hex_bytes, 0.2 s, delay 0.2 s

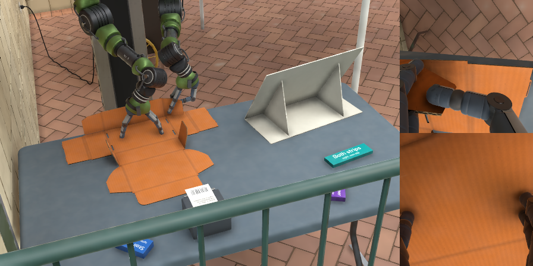R -278 1120 1649, 1 100 0, 99 -1 16, 126, tips 0 -76 145, 12 72 147, -12 73 147. L -113 1106 1792, -11 99 -10, 96 13 23, 20, tips 0 -28 115, 12 -61 151, -12 -69 151. Base. Camera 1876, -3 57 82, 100 5 0

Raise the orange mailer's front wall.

7FA8008058008008000008008008008008008008008008007D19937907907917FCCFD80081980C7F386182680D7E17F6800800800
